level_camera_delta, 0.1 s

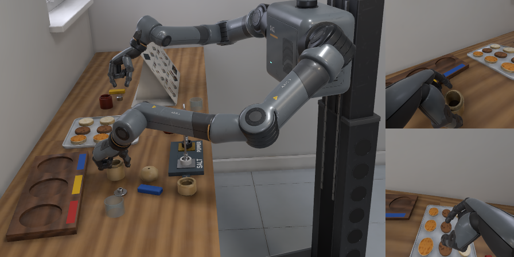R -289 567 1706, -4 91 -42, -95 10 30, 14, tips 17 25 124, 25 68 125, 6 44 75, -13 40 67. L -281 710 1360, 12 89 43, 99 -6 -15, 44, tips 17 -5 123, 27 -88 125, 6 -44 75, -13 -40 67. Base. Camera 1610, -2 41 91, 100 6 0

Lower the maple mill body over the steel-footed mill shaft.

R500500500500500500501t500499500i500500500m500500500r500500500 L500509500500500500501t500500500i500500500m500500500r500500500 B500500500
